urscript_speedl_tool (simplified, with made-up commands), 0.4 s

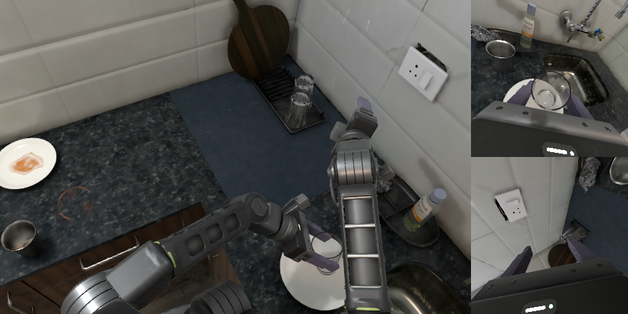R 303 645 569, 28 45 85, -29 88 -37, 85. L 262 854 325, 79 60 -10, 3 -21 -98, 73. Camera 1002, 3 82 57, 100 -4 0

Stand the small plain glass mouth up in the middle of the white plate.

right: speedl(in_tool([0.000, 0.000, 0.000, 0.00, 0.00, 0.00]), a=5)
right: rq_move(57)
left: speedl(in_tool([-0.041, 0.004, 0.066, -0.01, -0.41, 0.52]), a=5)
left: rq_move(109)
